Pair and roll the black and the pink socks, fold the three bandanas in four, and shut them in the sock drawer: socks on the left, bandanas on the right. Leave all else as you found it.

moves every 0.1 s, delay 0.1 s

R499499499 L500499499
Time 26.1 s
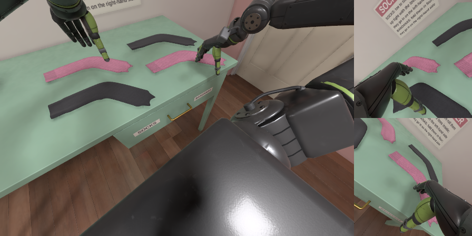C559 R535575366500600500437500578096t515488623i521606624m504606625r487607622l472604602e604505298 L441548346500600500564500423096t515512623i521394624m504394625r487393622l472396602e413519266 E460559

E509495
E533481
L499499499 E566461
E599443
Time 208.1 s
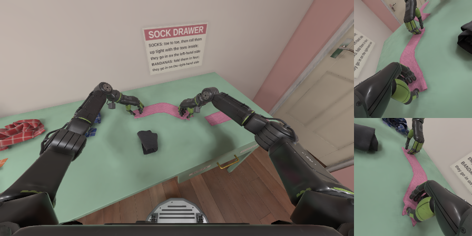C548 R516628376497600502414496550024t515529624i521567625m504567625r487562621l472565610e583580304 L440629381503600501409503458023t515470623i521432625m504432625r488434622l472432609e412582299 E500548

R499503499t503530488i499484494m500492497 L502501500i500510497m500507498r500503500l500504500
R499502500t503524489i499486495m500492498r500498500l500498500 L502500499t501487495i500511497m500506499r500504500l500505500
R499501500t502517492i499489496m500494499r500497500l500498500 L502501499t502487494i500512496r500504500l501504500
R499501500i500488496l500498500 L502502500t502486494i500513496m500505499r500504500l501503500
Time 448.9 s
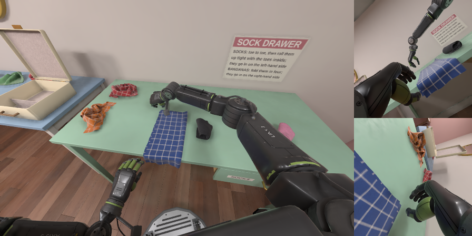C545 R476614397508585552401500515026t515527624i521567625m504567625r487568621l472569609e555564324 L462627303518565574485576437037t515479625i521428626m504427625r488427622l472425609e380583249 E488545

R514489483493501509500 L501499499501500500500
R519486477491502512500i500501500l500501500
R521485475490502513500
R520485475489502513500t500499500i500501500m500501500r500501500l500501500
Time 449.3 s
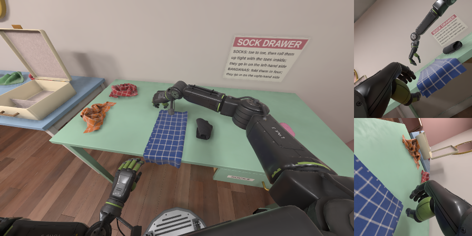C545 R481610390499590544402490517027t515526624i521568625m504568625r487569621l472570609e567565323 L462627303518564575485577438037t515479625i521428626m504427625r488427622l472425609e380583248 E488545

R520485475489502513500l500501500
R520486475490501513500t500499500i500501500m500501500l500501500
R520486475490501513500l500501500
R519487475489502513500t500499500i500501500m500501500r500501500l500501500e532502485
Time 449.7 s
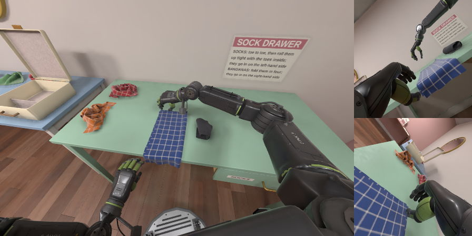C545 R488604379481593531406474522029t515525624i521569625m504569625r487569621l472571609e583567318 L462627303518564575485577438037t515479625i521428626m504427625r488427622l472425609e380583248 E488545

R519488475489502513500
R520489474491502513500t500498500i500502500m500502500r500502500l500502500
R522492471495502511500i500501500m500501500
R524495467498503509500t500498500i500502500m500502500r500502500l500502500
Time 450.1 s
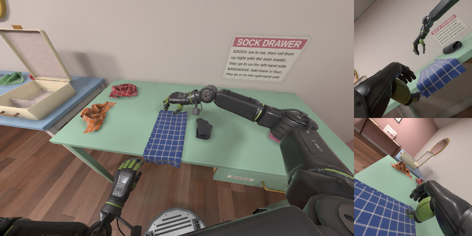C545 R496599367464591518414459530031t515524624i521570625m504570625r487571621l472572609e597569311 L462627303518564575485577438037t515479625i521428626m504427625r488427622l472425609e380583249 E488545

R525498464500504508500
R526500463502504507500t500498500i500502500m500502500r500502500l500502500
R526502464503504506500r500501500
R526503464503504507500t500498500i500502500m500502500r500502500l500502500
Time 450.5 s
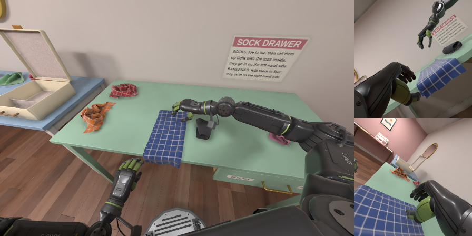C545 R506598353454586521421449535035t515522624i521572625m504572625r487573622l472574609e613569297 L462627303518564575485577438037t515479625i521428626m504427625r488427622l472425609e380583249 E488545

R525503464503504507500r500501500
R523502465503504506500t500498500i500502500m500502500r500502500l500502500
R516501474502503504500
R509501484500501503500
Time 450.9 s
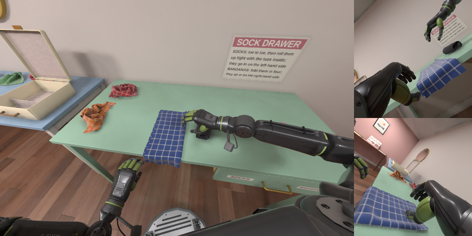C545 R517599338447580529429440536039t514520624i521574625m504574625r487574622l472576609e625564280 L462627303518564575485577438037t515479625i521428626m504427625r488427622l472425609e380583249 E488545

R505501490500501502500
R505501491501501502500
R506501490
R507499490501501501500
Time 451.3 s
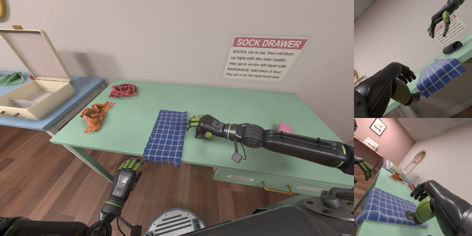C545 R521600332444577531432436537040t514520624i521575625m504575625r487575622l472577609e628563273 L462627303518564575485577438037t515479625i521428626m504427625r488427622l472425609e380583249 E488545

R506499490501502502500
R506501490t501499500
R507501490500501502500
R507500490501501502500
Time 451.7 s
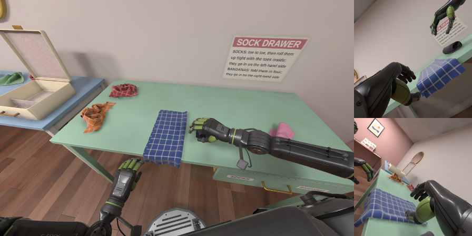C545 R524600328443576533434435537041t515519624i521575625m504575625r487575622l472577609e630564267 L462627303518564575485577438037t515479625i521428626m504427625r488427622l472425609e380583249 E488545

R506500491
R503500495
R500500499500501500500
hold
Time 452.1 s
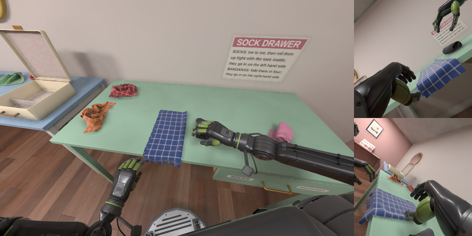C545 R526600325442574534436433537041t515519624i521575625m504575625r487575622l472577609e631563262 L462627303518564575485577438037t515479625i521428626m504427625r488427622l472425609e380583249 E488545

R500499500500500500500
hold
hold
Le499502494
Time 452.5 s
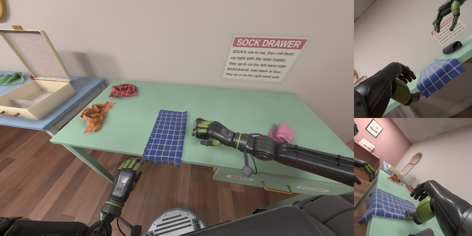C545 R526600325442574534436433538041t515519624i521575625m504575625r487575622l472577609e631564261 L462627303518564575485577438037t515479625i521428626m504427625r488427622l472425609e380583249 E488545

Le497506482
Le497510473
Le498511471
Le500511472
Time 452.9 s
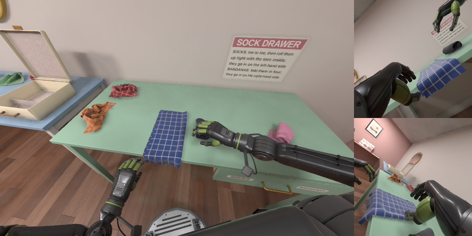C545 R526600325442574534436433538041t515519624i521575625m504575625r487575622l472577609e631564261 L462627303518564575485577438037t515479625i521428626m504427625r488427622l472425609e379586242 E488545

Le501511473
Le502510474
Le504510475
Le505510475
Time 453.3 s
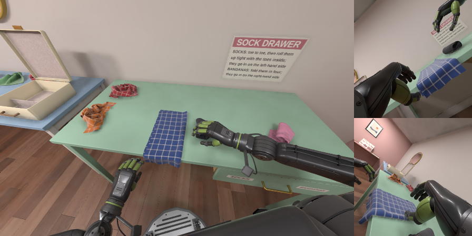C545 R526600325442574534436433538041t515519624i521575625m504575625r487575622l472577609e631564261 L462627303518564575485577438037t515479625i521428626m504427625r488427622l472425609e380591231 E488545

Le506510475
Le508511474
Le510511474
Le511511474
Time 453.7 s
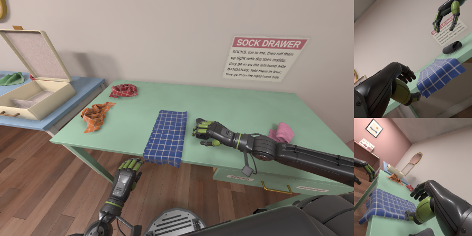C545 R526600325442574534436433538041t515519624i521575625m504575625r487575622l472577609e631564261 L462627303518564575485577438037t515479625i521428626m504427625r488427622l472425609e383595220 E488545

Le513511474
Le515511473
Le518512472
Le521512472
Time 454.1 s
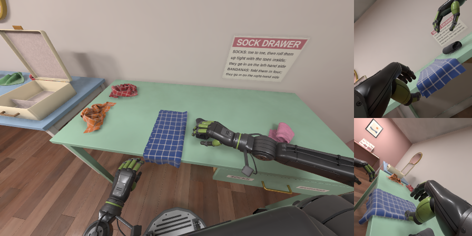C545 R526600325442574534436433538041t515519624i521575625m504575625r487575622l472577609e631564261 L462627303518564575485577438037t515479625i521428626m504427625r488427622l472425609e388600208 E488545

Le524512472
Le527512472
Le530512473
Le533511475
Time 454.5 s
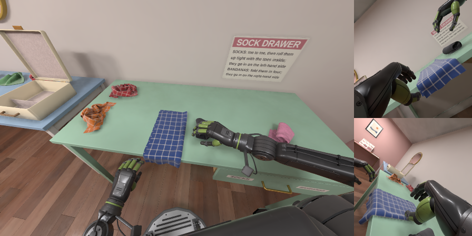C545 R526600325442574534436433538041t515519624i521575625m504575625r487575622l472577609e631564262 L462627303518564575485577438037t515479625i521428626m504427625r488427622l472425609e399605196 E488545

Le533510478
Le527508484
Le514504492
hold
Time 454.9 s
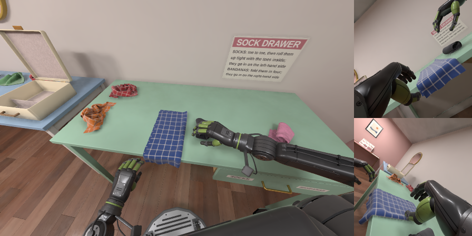C545 R526600325442574534436433538041t515519624i521575625m504575625r487575622l472577609e631564262 L462627303518564575485577438037t515479625i521428626m504427625r488427622l472425609e411610187 E488545

hold
R499500500t500499500i500501500m500501500r500501500l500501500 L499500501500501499500
R498502495501500501500 L498499501502503499500t500501500i500498500m500499500r500499500l500499500e512502493
R497505490501501502500t500497500i500503500m500503500r500503500l500503500 L496500501503504499500t500504500i500496500m500496500r500496500l500496500
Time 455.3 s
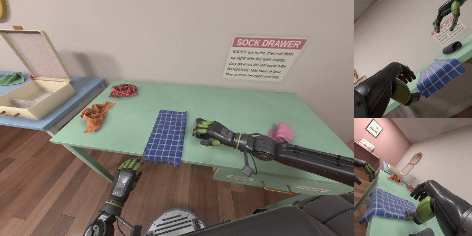C545 R526600325442574534436433538041t515519624i521575625m504575625r487575622l472577609e631564261 L462627303519564575485577438037t515479625i521428626m504427625r488427622l472425609e413610186 E488545

R496508485501503503500 L494502501504506498500e560512482
R495509481502503503500 L492505500504508498500e566513487
R496510479503503503500t500497500i500503500m500503500r500503500l500503500 L491505498505509498500t500504500i500496500m500496500r500496500l500496500
R494512476503504504500 L491505500506510498500m500497500r500497500
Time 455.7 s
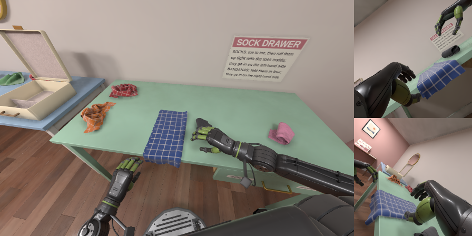C545 R525603320441571537440430538046t515516624i521577625m504578626r487578622l472580609e630574252 L461627304525560576483580443043t515482625i521424626m504424625r488423622l472421610e433614180 E488545

R491515473503504505500t500496500i500504500m500504500r500504500l500504500 L489505502507512497500t500505500i500495500m500495500r500495500l500495500
R491517473503504505500 L488505502507513496500
R492519477503504505500t500496500i500503500m500503500r500503500l501503500 L489505504507513496500t500504500i500496500m500496500r500496500l500496500
R492521485504504506500i500502500r500502500 L491505507506514496500
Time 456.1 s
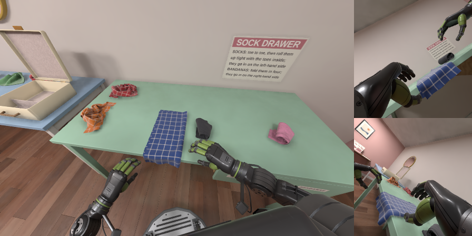C545 R522609308438564545448423537054t515513624i521581625m504582626r487582622l472584609e624585234 L457629304542550576477587456053t515487625i521419626m504419625r488418622l472416610e436617186 E488545

R492522493505504507500t500497500i500503500m500502500r500503500l500502500 L492505510505516497500t500503500i500497500m500497500r500497500l500498500
R492522499505503507500i500502500m500502500 L494505514503517497500
R492522503506503507500t500498500i500502500m500502500r500502500l500502500 L495505516502517497500t500503500i500498500m500498500r500498500l500499500
R492523506506503507500 L495505516501516498500
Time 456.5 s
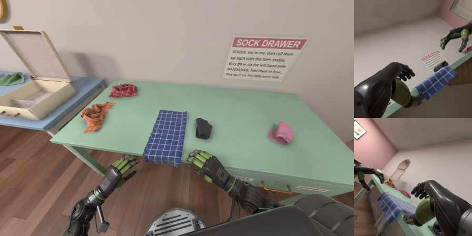C545 R519617304436556553457417535059t515510624i521584625m504584626r487584622l472586609e617593227 L454631306559541569473591468059t515490625i521416626m504416625r488415622l472413610e427621199 E488545

R492524507506503507500t500498500i500502500m500502500r500502500l500502500 L496505516502516498500i500498500m500498500r500498500l500498500
R492523507506503507500 L497505516502517498500
R492522507505503507500t500498500m500502500 L497505515501516498500t501501500
R494517506504502506500i500501500 L497503512501511498500
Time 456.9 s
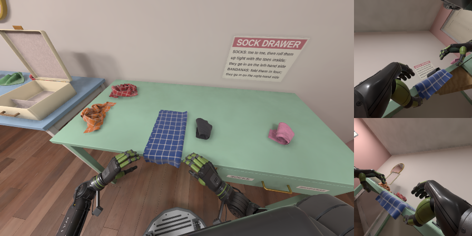C545 R515628306433541562469409527064t515508624i521586625m504586625r487587622l472589609e609603228 L453633313578536551470593480064t515492625i521414626m504414625r488413622l472411609e418623217 E488545

R496511504503501503500 L498502508501507499500
R499505501501501501500 L499500504500504500500
R500501500 L500499501
hold
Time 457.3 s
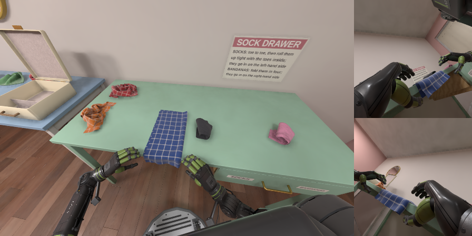C545 R513634308432534565475406523066t515506624i521587625m504587625r487587622l472589609e604609229 L453634316585534541470594485064t515493625i521413626m504413625r487413622l472411609e416622227 E488545

hold
L500500500
hold
R500500501 L499500501
R499500502 L499501501
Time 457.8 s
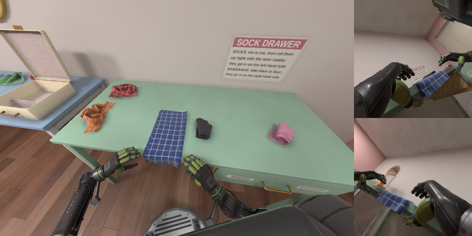C545 R513634308432534565475406524066t515506624i521587625m504587625r487587622l472589609e604609229 L453634316585534541470594485065t515493625i521413626m504413625r487413622l472411609e416622227 E488545

hold
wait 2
R500500501 L501499501
R500500502 L501499502e504502502
R499499504 L501499504
